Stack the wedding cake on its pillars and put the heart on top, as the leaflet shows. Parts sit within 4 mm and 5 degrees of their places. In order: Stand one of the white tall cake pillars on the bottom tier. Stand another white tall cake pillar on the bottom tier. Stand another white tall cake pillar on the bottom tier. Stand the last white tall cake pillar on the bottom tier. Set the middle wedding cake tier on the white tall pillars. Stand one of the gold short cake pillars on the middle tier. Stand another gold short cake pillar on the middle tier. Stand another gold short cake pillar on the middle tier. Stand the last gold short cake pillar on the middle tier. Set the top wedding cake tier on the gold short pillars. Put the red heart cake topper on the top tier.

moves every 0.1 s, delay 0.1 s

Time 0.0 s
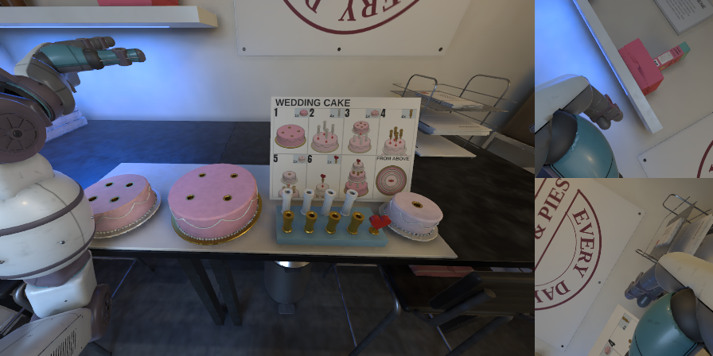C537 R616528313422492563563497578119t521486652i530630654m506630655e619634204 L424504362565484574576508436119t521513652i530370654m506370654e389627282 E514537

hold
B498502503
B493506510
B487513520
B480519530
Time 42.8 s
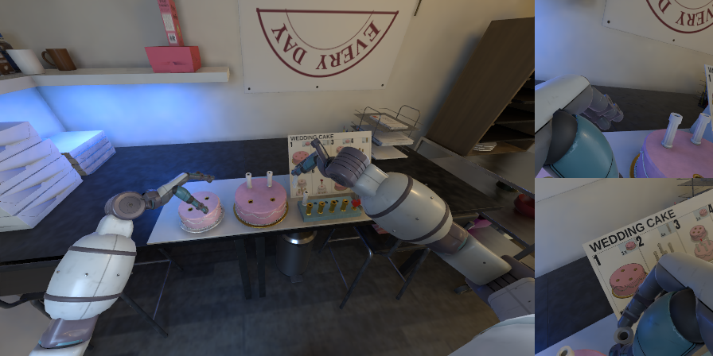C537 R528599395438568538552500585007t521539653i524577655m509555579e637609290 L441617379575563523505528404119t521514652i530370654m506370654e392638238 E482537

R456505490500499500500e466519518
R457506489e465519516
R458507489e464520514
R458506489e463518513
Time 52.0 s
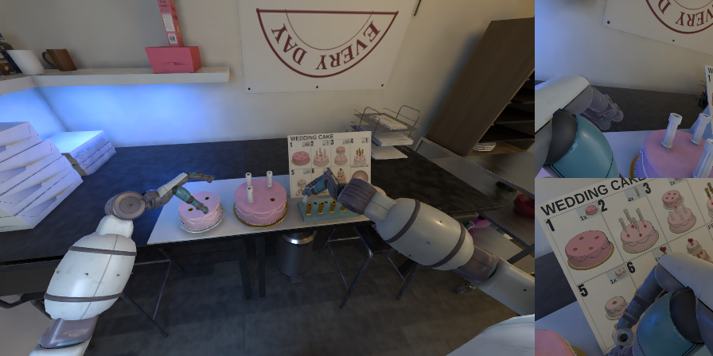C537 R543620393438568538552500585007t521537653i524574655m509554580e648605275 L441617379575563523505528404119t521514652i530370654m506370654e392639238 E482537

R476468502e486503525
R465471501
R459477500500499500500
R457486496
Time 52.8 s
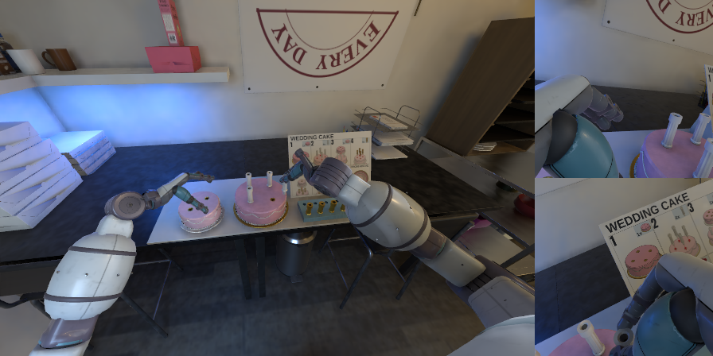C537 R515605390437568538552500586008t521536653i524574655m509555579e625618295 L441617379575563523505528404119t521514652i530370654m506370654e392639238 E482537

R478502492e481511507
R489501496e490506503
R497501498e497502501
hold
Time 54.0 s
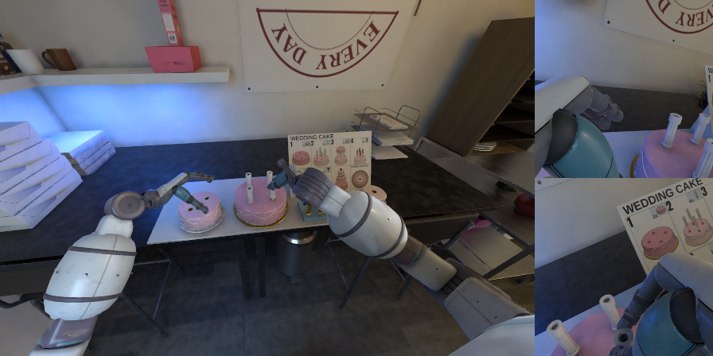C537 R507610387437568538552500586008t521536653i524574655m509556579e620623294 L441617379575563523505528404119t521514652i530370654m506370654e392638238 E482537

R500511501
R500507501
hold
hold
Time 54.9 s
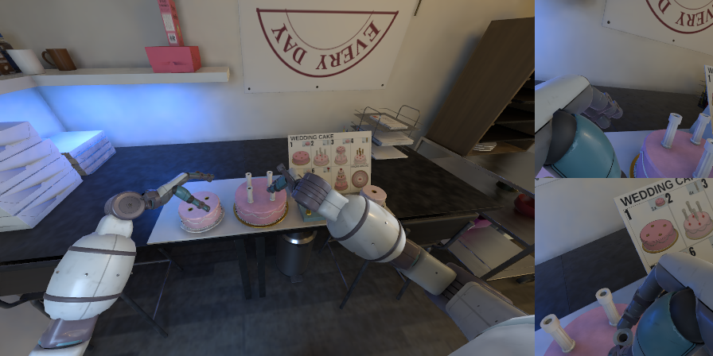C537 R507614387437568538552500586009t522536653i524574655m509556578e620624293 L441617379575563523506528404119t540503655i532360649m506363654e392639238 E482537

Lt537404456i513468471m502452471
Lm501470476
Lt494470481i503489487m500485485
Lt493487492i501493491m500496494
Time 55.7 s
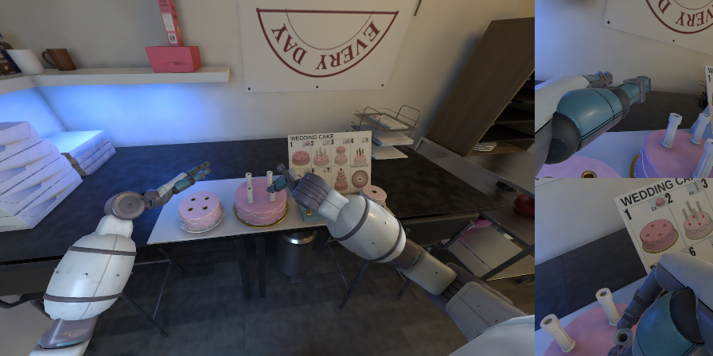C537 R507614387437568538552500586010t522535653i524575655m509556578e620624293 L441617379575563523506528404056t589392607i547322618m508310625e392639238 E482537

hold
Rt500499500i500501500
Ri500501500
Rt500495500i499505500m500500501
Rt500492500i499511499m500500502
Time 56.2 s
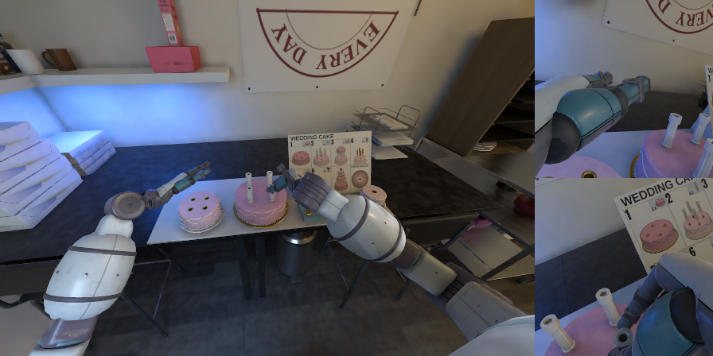C537 R507614387437568538552500586013t522533653i524577655m509556578e620624293 L441617379575563523506528404056t589392607i547322618m508310625e392639238 E482537

Rt500495500i499509499m500498509
Rt500499500m500499506
Rt500502500i500501500m500498509
Rt500502500m500500507
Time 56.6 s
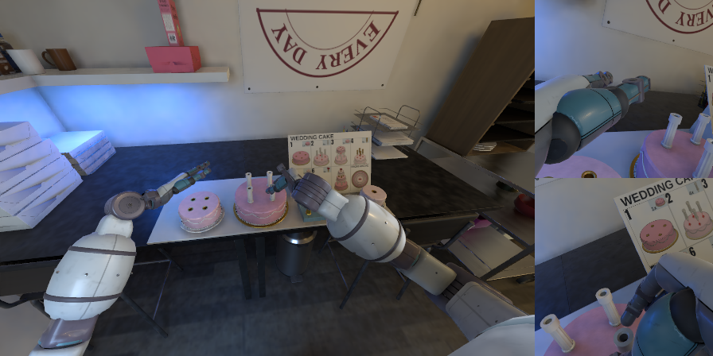C537 R507614387437568538552500586021t522529653i523586654m509554586e620624293 L441617379575563523506528404056t589392607i547322618m508310625e392639238 E482537

R502496499t499497500i499504500e503495502 L500499498499499499500
R504487497e505492504 L499496495498497496500
R503478493t500496500m500501502e502492507 L498493491497495492500
R497473488e496494511 L498491487496493488500
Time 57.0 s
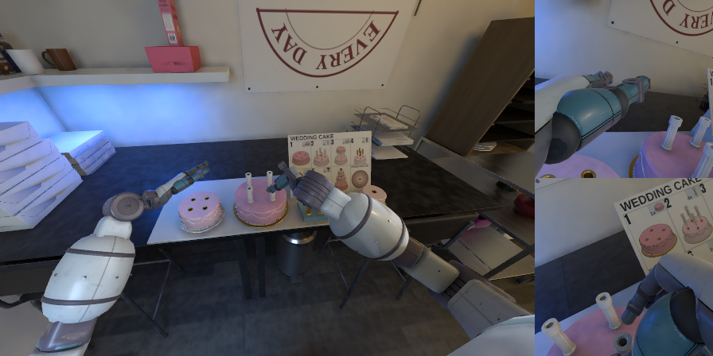C537 R508611386437568538552500586025t521527653i522590654m509554592e621623294 L441616377576560524509526404056t589392607i547321618m508310626e392639237 E482537

R487473481t500497500i499502500e487499514 L497488484495492486500
R475478475499499500500t500495500i499506500e478505516 L497487484494491485500
R467488470498497500500t500491500i500509500e471510515 L497488484494491484500
R464496468497496500500t500489500i500511500e469512512 L498488484494491484500
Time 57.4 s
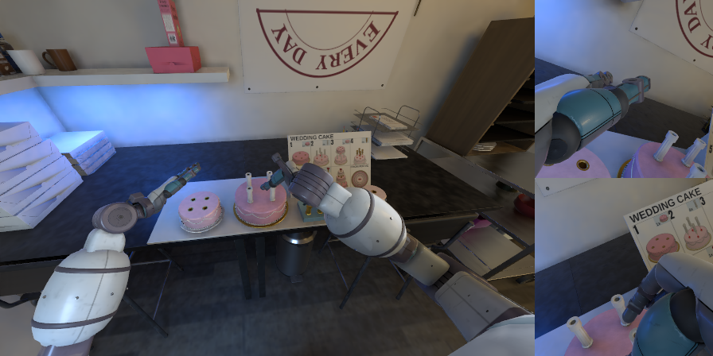C537 R499600376436568536550501586034t521521653i521595655m509555593e613623301 L440610371585543531528513405056t589392607i547321618m508310626e397645227 E482537

R464500467497496500500t500489500i500510500e469513510 L498488483494491484500
R465500467497497501500t500493500e467513509 L498486483494491485500
R465501468497496501500e467513507 L499488483494491485500
R466500470497496501500e467512506 L499487483495492485500e524513487
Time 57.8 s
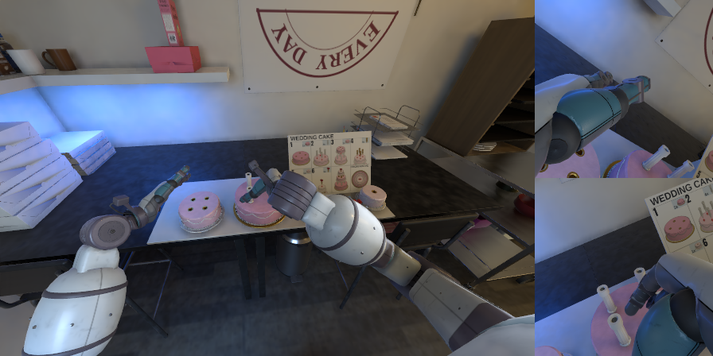C537 R486601363434569531547505588048t521511653i521605655m509555593e603628303 L439604364588528539541499409056t589392607i547321617m508310626e402649222 E482537

R472501474497497500500e471509505 L499487483495492485500
R479501480498498500500e478507504 L499487483494491485500
R487500488499498500500 L499487483494491485500
R495501495 L500488483494491485500
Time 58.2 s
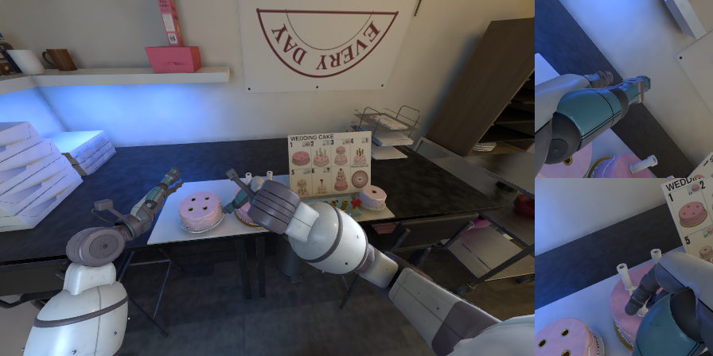C537 R475601353433569526543508590049t521511653i521605655m509555593e591632305 L438598358586512549550481416056t589392607i547321617m508310626e413655216 E482537

R499500499 L500488484494491485500
L500490486494491485500e515506490
L499494488494492485500e501502485
L498497489494492485500e499501484
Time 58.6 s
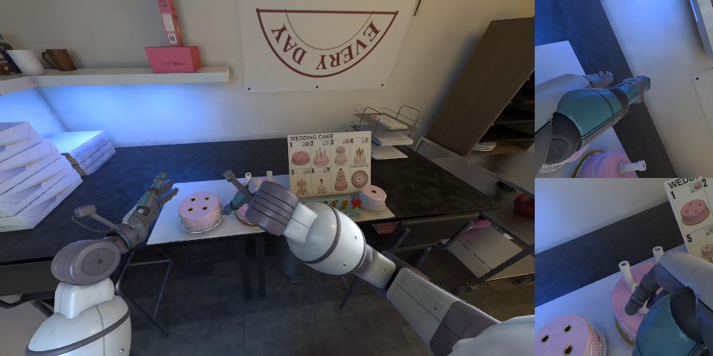C537 R474601353433569525542508590049t521511653i521605655m509555593e589632306 L437593351579497561555460427056t589392607i547321617m508310626e422659210 E482537

L498499491495491484500e508503488
L499501492494491484500e508504489
L500502493494491485500e501501488
L499502494494491485500e499500489
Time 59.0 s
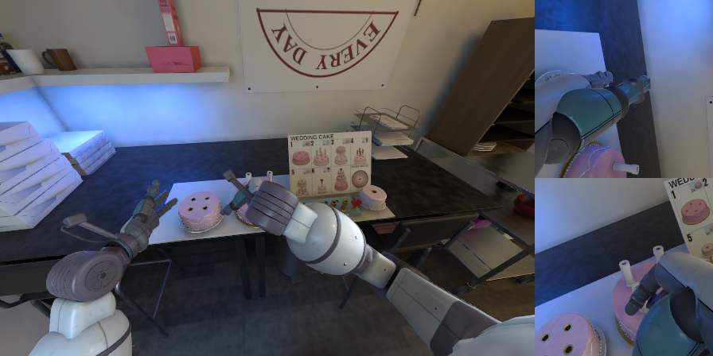C537 R474601352433569525542508590049t521511653i521605655m509555593e589632306 L436592348569486571553443437056t589392607i547321617m508310626e425660206 E482537

L499504494494491485500e508502491
L498505494494491485500e512503494
L499504495495491485500e507502495
L499506496494491485500e498500494
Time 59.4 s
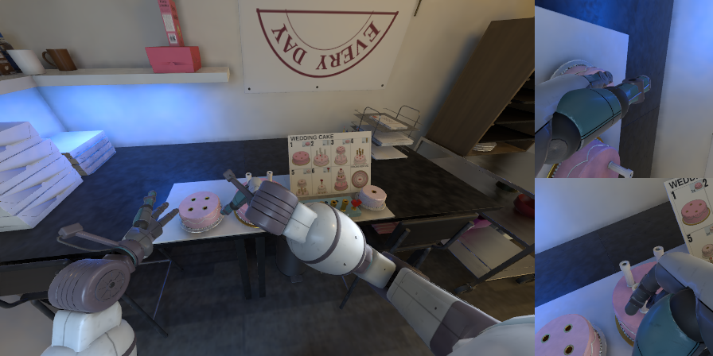C537 R474601353433569525542508590049t521511653i521605655m509555593e589632306 L435593346555479581546427449056t589392607i547321617m508310626e428661202 E482537

L499506496494491485500e495499495
L498505496494491485500e507501499
L499507497494491485500
L499506498494491485500
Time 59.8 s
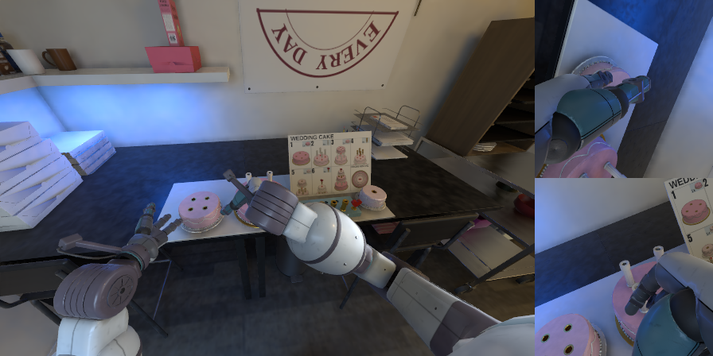C537 R475601353433569525542508590049t521511653i521605655m509555593e590632306 L433596344538475589534414462056t589392607i547321617m508310626e429661200 E482537

L500507498493491485500
L499507499493491485500
L498508500493491485500
L498509501493491485500e531501516
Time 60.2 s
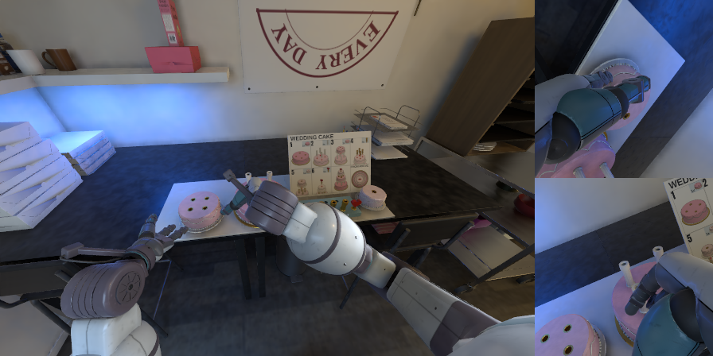C537 R474601353433569525542508590049t521511653i521605655m509555593e589632306 L432599344520478595518405474056t589392607i547321617m508310626e444663204 E482537

L499511503492491487500e521499515
L499514507492492488500e505499514
L499517512492494491500e495499513
L499522516492497496500e495499513
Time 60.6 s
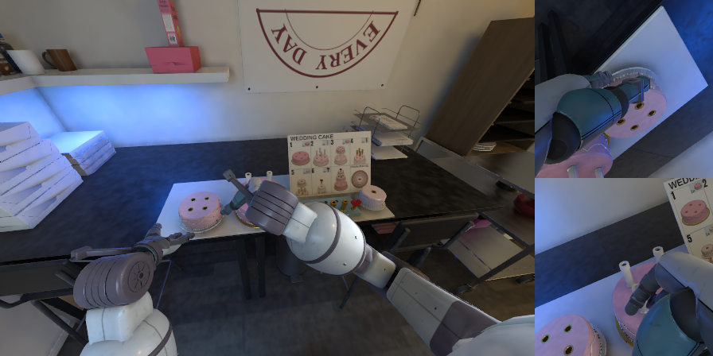C537 R474601353433569525542508590049t521511653i521605655m509555593e589632306 L431605346505486599501401486056t589392607i547321617m508310626e453663210 E482537

L500521518493499499500e497498514
L500520517494500500500e498498512
L500514512495500500500e498499509
hold
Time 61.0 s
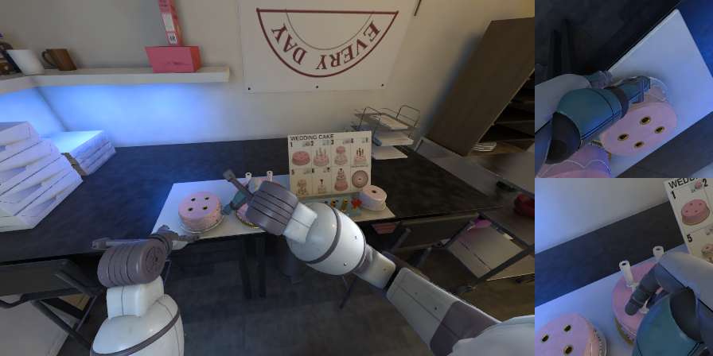C537 R474601353433569525542508590049t521511653i521605655m509555593e589632306 L431614353503496600499400496056t589392607i547321617m508310626e451662216 E482537

hold
hold
hold
L497504503
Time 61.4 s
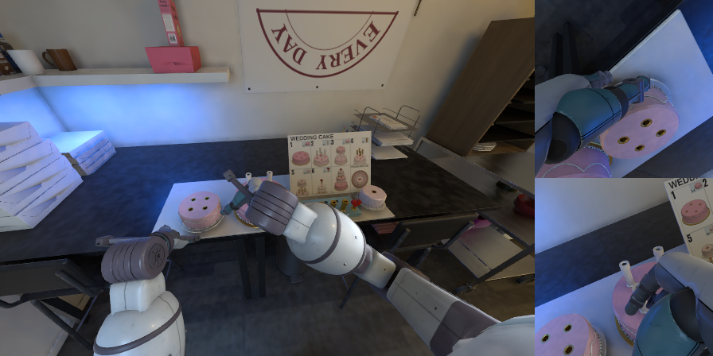C537 R474601353433569525542508590049t521511653i521605655m509555593e589632306 L431615353503496600499400496056t589392607i547321617m508310626e451662217 E482537

L493507506
L494507508500501500500
L498504509
L500504509
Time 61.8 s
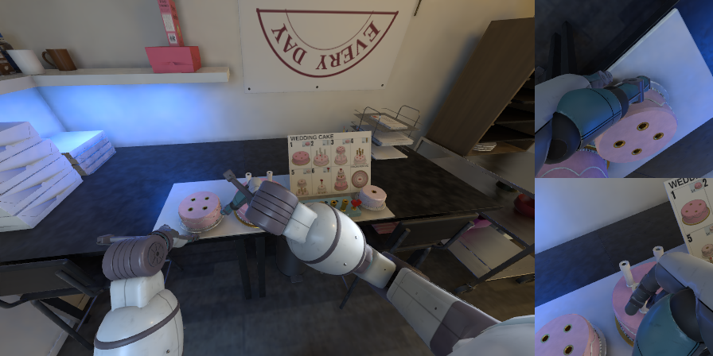C537 R475601353433569525542508590049t521511653i521605655m509555593e589632306 L429617356504497600499400497056t589392607i547321617m508310626e450662218 E482537

L501503508
L500502506501500500500
L500501503503500500500m500496494
L500502494509500500500m500495493e504504476
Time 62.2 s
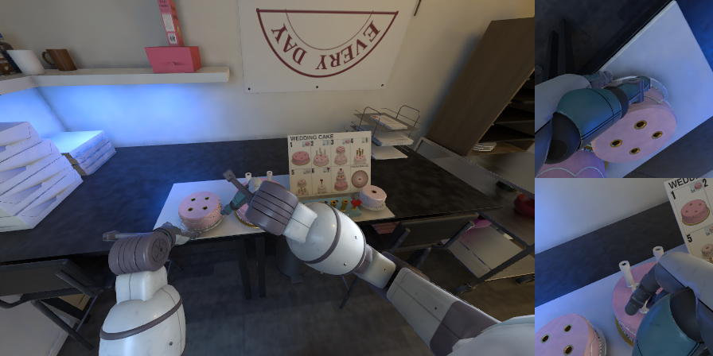C537 R474601353433569525542508590049t521511653i521605655m509555593e589632306 L429618359504495600499400495056t589392607i547321617m507309625e451662219 E482537

L500503487515500500500m501495492e507506456
L499505483519500499500m501495492e510505445
L499506482520499499500m501494491e510502442
L499508482520499499500m501494491
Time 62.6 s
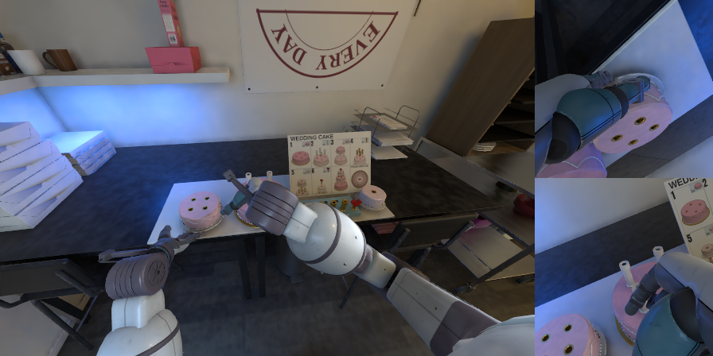C537 R474601353433569525542508590049t521511653i521605655m509555593e589632306 L429618353504477597498403477057t589392607i547321617m508308624e453663206 E482537

L499509483521499499500m500494490
L499510483521499499500m500494489
L498511484521499499500m500494489
L498511486521499498500m500494489
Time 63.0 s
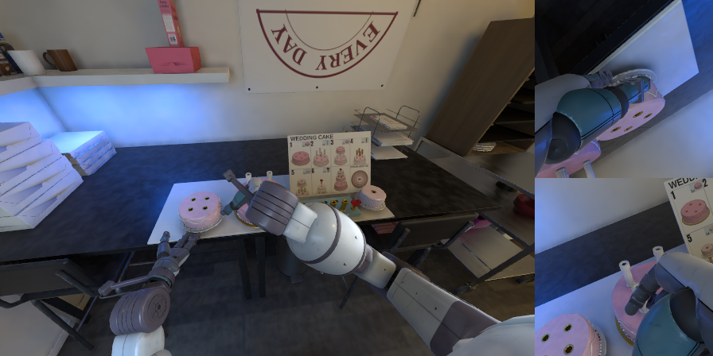C537 R474601353433569525542508590049t521511653i521605655m509555593e589632306 L428619344502450586497413450058t589392607i547321617m508306621e452662181 E482537

L498512487520499498500m500494488
L499511488520499498500m500494488
L498510489520499498500m499494488
L498509490518499498500m499495489
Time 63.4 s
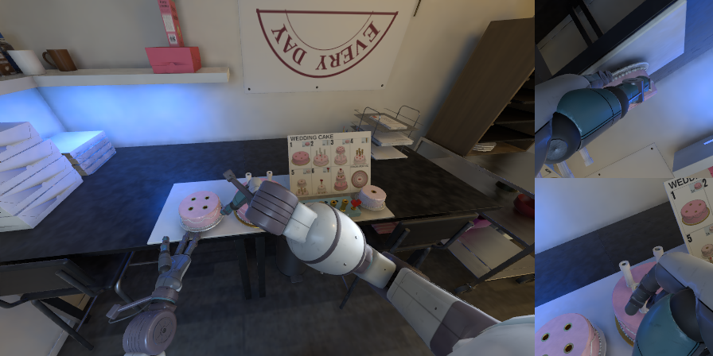C537 R474601353433569525542508590049t521511653i521605655m509555593e589632306 L428621339500432573496427432059t589392607i547321617m508303616e442660171 E482537

L498506493515500498500m499496490e442487498
L499503495513500499500e448488505
L499502497511500500500m500499495e458490509
L500500499508500500500m501502501e471493509
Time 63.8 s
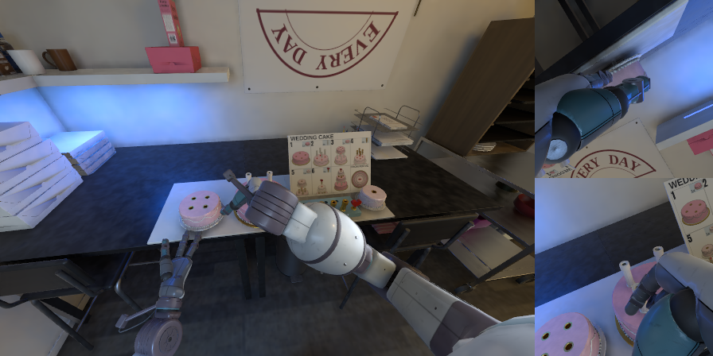C537 R474601353433569525542508590049t521511653i521605655m509555593e589632306 L427623334498419559495441419061t589392607i547321617m507299608e422655168 E482537

L500499501506499500500m501501503
L500498504505499500500m501503506
L500497507m501504508
L499497509m502505510
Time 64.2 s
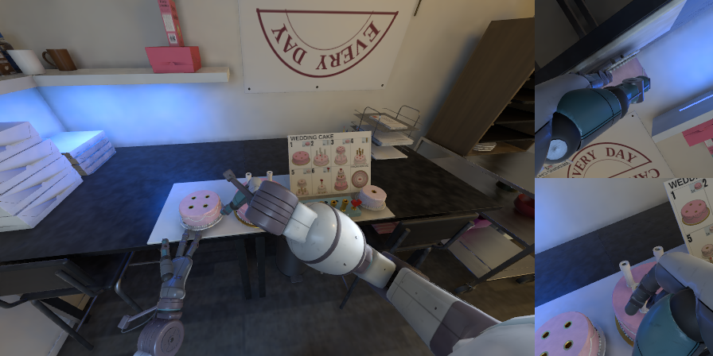C537 R474601353433569525542508590049t521511653i521605655m509555593e589632306 L427622334498417556495445417062t589392607i547321617m507299607e415653169 E482537

L500499509m502508513
L500500509m502507511
L500500509m501506509
L500500509m501504506
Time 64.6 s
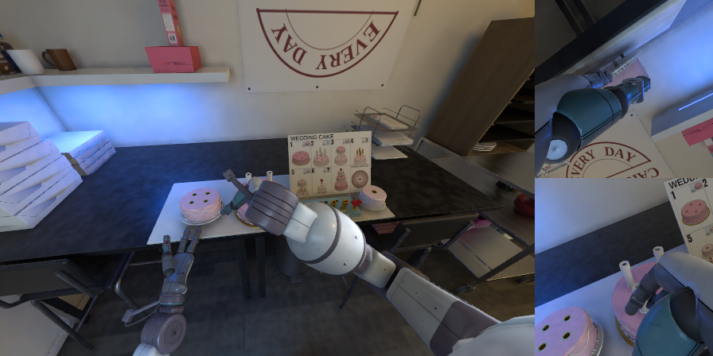C537 R474601353433569525542508590049t521511653i521605655m509555593e589632306 L427623337498416555495445416059t589392607i547321617m508304617e415654173 E482537

L500501507m500503505
L500500505m500503505
hold
L500498501
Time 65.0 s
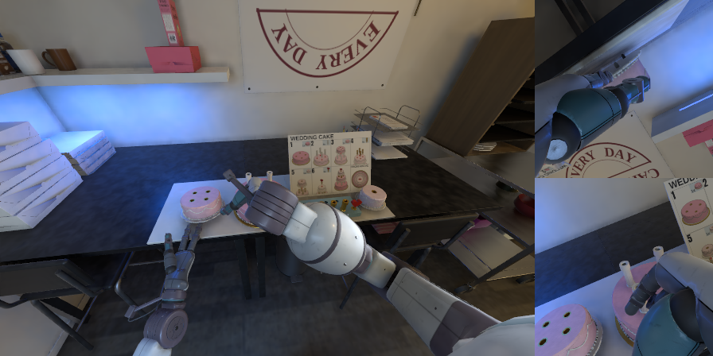C537 R474601353433569525542508590049t521511653i521605655m509555593e589632306 L427623340498416555495446416058t589392607i547321617m508306621e415654176 E482537

hold
R499501501
R492503507500503500500
R484507515500506500500
R475511525500509500500e467503509
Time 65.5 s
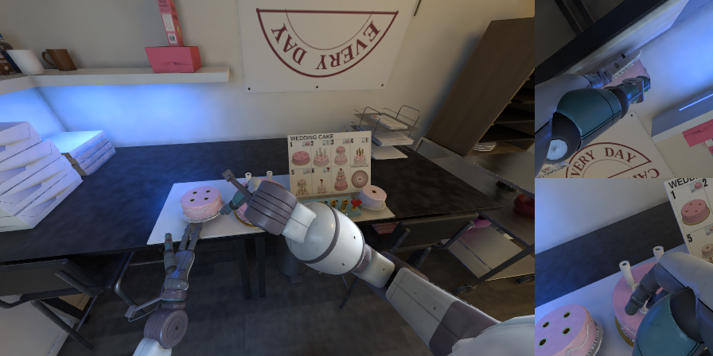C537 R472602355433569527545508589049t521511653i521605655m509555593e584633307 L427623340498416554495446416058t589392607i547321617m508306621e414655176 E482537

R468514532500512499500e458502511 Lm500502502
R464516535500513499500e452501511
R463516535501513499500e450500510 Lm501501500
R463516535501514499500e450498509 Lm501499498
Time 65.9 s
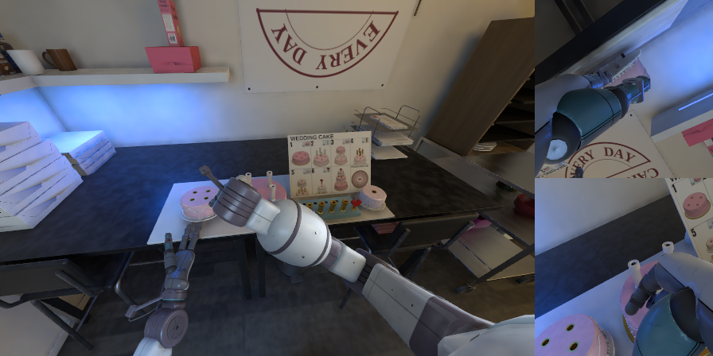C537 R459608369439570537559509580049t521511653i521605655m509555593e566634311 L427623340498416554495446416056t589392607i547321617m508309625e415655176 E482537

R463515536501514499500e449495508 Lm501498496
R463515536501514499500e449492507 Lm501497495
R463516536501514499500e449491506 Lm501497493
R463515536501514499500e449488506 Lm501496492
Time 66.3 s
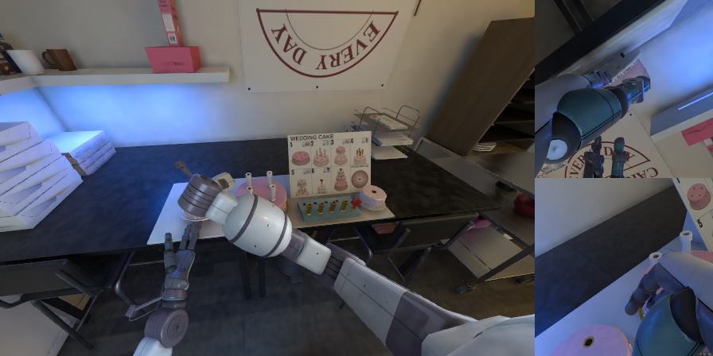C537 R444615385449571549574507567049t521511653i521605655m509555593e544631314 L427623340498416554495446416057t589392607i547321617m508308624e415654176 E482537

R464516535501513499500e449486505 Lm501497493
R469516530501511500500e457487502 Lm500500499
R477517522501509500500e467490500
R488518511 Lm501504506
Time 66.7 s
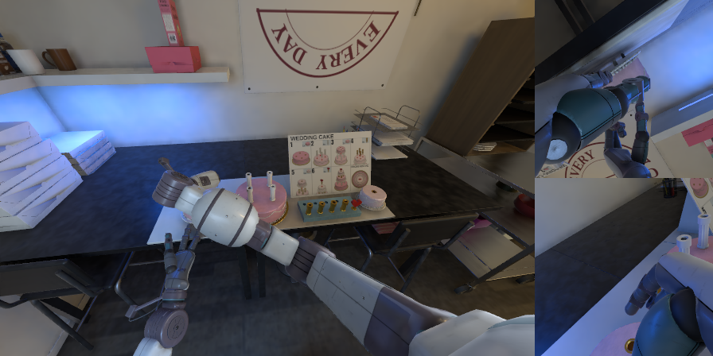C537 R431622398459571557584506553049t521511653i521605655m509555593e526625315 L427623340498416554495446416060t589392607i547321617m508302613e415654175 E482537

R497520502501502500500 Lm501505508
R501518498 Lm501506509
R501514498 Lm501505509
R500508499 L499498501502498500500m501506508
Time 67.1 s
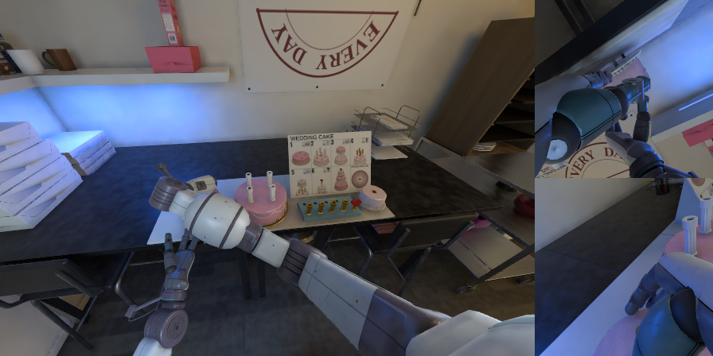C537 R429629400461571559586506550049t522511653i522605655m509555593e525628313 L427623340498416554495446416059t589392607i547321617m508305617e414654176 E482537

L499498503502497500500m500504506
L500498506
Rt496500499 L500497508m500503504
Ri499500500 L499497509
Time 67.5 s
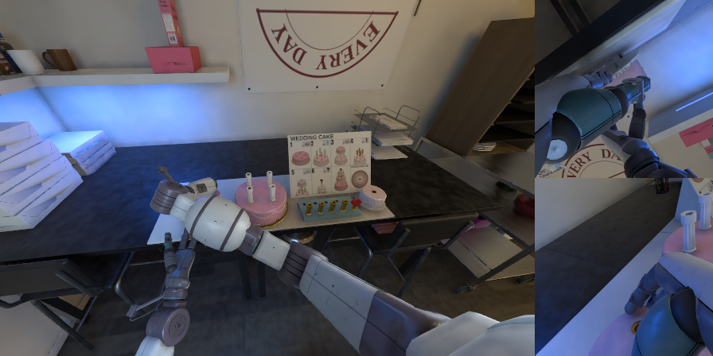C537 R429630400461570559586506550049t524511654i522606655m509555593e525628313 L427623341497416554497446416058t589392607i547321617m507306621e418656177 E482537

Rt495500499 L499497509m501502504
Rt495499500 L500498507m502502503
Rt494499500
Lm502503504
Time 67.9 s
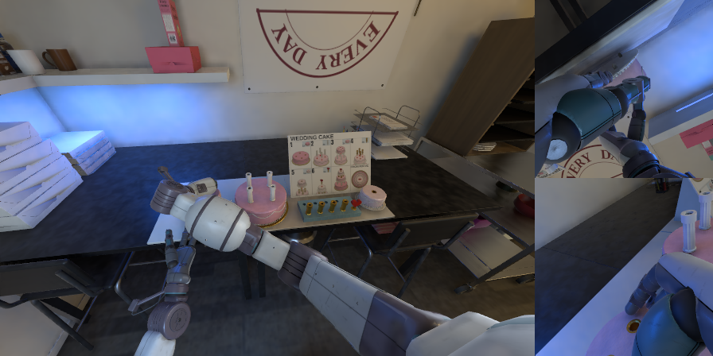C537 R429631400461571559586506550049t523511653i521606655m509555593e525628313 L427622343497416554497446416058t589392607i547321617m507305620e418656179 E482537

Rt494499500 Lm502503505
L499498501502499499500
Rt494499500 L499499503502498497500
L498500506502497495500
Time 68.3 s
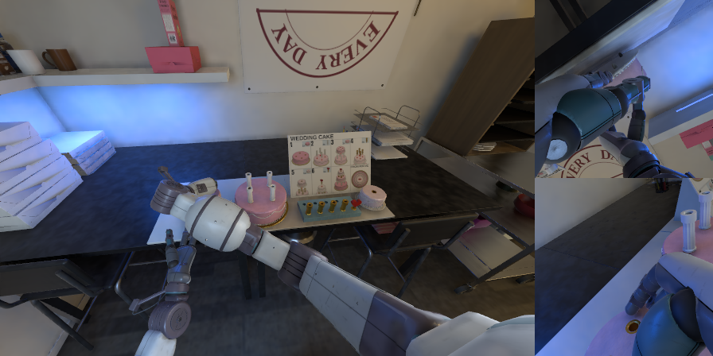C537 R429630400461571559586506550049t522511653i521606655m509555593e525628313 L427622344497416554497446416058t589392607i547321617m508305620e419657179 E482537

L498500509502497495500
L498499510m502502502
Rt494499499 L498499509
L499500509502500501500m501501501
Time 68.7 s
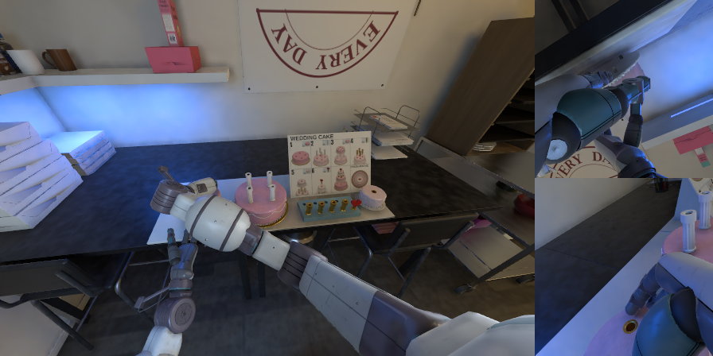C537 R429630400461570559586506550050t522510654i521606655m509555593e525628313 L426623346490417554496446416058t589392607i547321617m508307622e425659182 E482537

L501499509502500503500m501499499
Rt494499499 L501498508502499504500m501498497
L501499505502499503500m501499498
Li500499498m501501500
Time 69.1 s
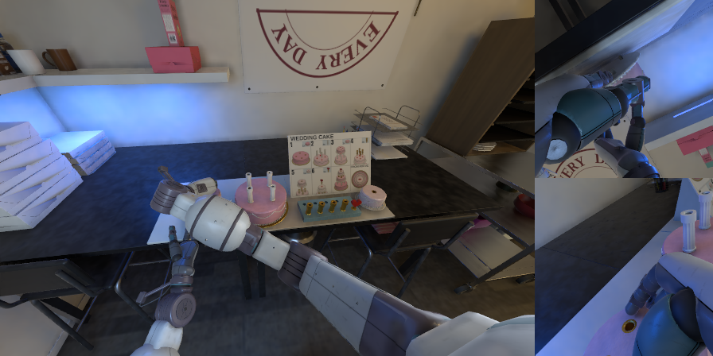C537 R429630400461571559586506550049t521511653i521606655m509555593e525628313 L426623349493417555497445416058t589392607i547320616m509306621e424659185 E482537

Rt495499500 Lm500501500
Li501498497
Li501496495m500500498
Lm500500497e486497505
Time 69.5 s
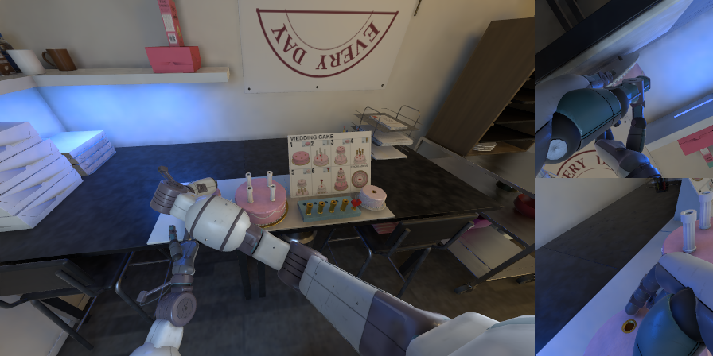C537 R429630400461571559586506550050t521510653i521606655m509555593e525628313 L427624350494417555498445416057t589392607i546321617m508307622e423659185 E482537

Li500499499m500499496e476494506
Rt496500500 Li500501502m500500497e470491507
Lm500502501e468489508
Rt498500500 Li500503504m500501501e465488509
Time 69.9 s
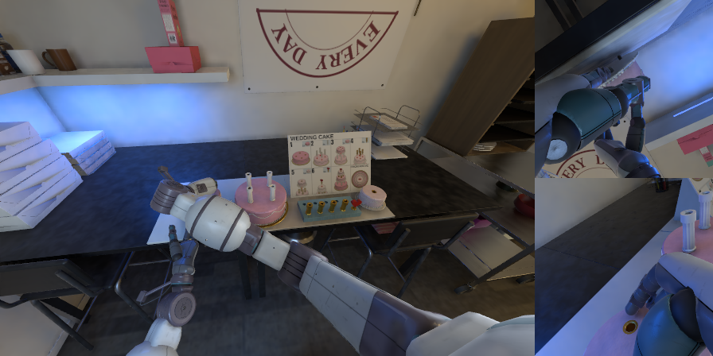C537 R429630400461571559586506550050t519510653i521606655m509555593e525628313 L427623350494416554498446416061t589392607i547317612m508304616e414656187 E482537

Rt499500500 Li499503504e463486511
Li499504505m500500502e465486511
Rt499501500 Lm500501503
Li500504505m500502505
